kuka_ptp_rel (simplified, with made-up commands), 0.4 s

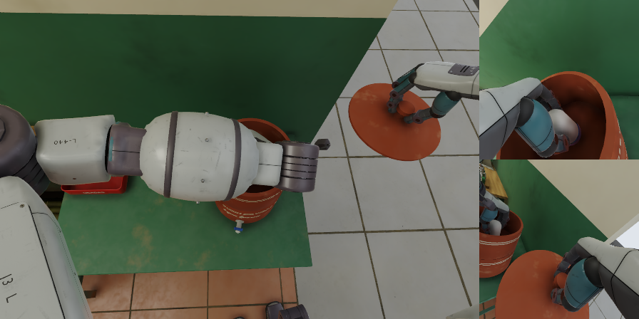R joints 58 106 -37 134 88 -41 15, 511 -392 428, 5 2 -100, 91 41 6, 18, tips 21 37 152, 30 77 154, 5 75 154. L joints 112 22 -105 127 52 -102 130, 546 -40 272, 0 0 -100, -92 -40 0, 44, tips 22 -25 153, 30 -90 155, 6 -88 154. Torso joints 481. Camera 286 99 925, 39 -16 -91, -29 -95 4

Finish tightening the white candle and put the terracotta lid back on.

R: PTP_REL {A1 0.09, A2 0.01, A3 0.20, A4 0.08, A5 0.03, A6 -0.16, A7 0.11}
R: GRIP(3.8)
L: PTP_REL {A1 3.16, A2 4.68, A3 -3.56, A4 3.47, A5 -6.52, A6 12.87, A7 -15.72}
L: GRIP(27.9)
L: SET_thumb({thumb_x 0.0, thumb_y -2.5, thumb_z -2.2})
L: SET_index({index_x -0.5, index_y 3.2, index_z -1.2})
L: SET_middle({middle_x -0.1, middle_y 2.3, middle_z -0.7})
